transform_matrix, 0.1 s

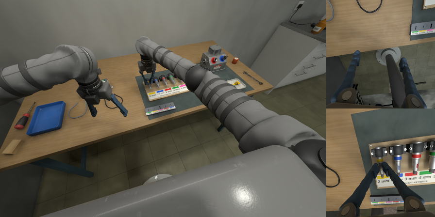R 716 -84 60, 8 1 -100, 11 -99 -1, 10. L 440 135 161, 0 0 -100, -25 -97 0, 124. Camera 91 -19 596, 58 -15 -80, -26 -97 0
right matrix: 0.991 0.109 0.080 0.716 0.108 -0.994 0.014 -0.084 0.081 -0.005 -0.997 0.060; gripper: 0.010
left matrix: 0.969 -0.247 0.000 0.440 -0.247 -0.969 -0.001 0.135 0.001 0.000 -1.000 0.161; gripper: 0.124

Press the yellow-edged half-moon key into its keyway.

right matrix: 0.995 0.091 0.034 0.710 0.091 -0.996 0.008 -0.079 0.034 -0.005 -0.999 0.067
left matrix: 0.969 -0.247 0.000 0.440 -0.247 -0.969 0.000 0.135 0.001 0.000 -1.000 0.161
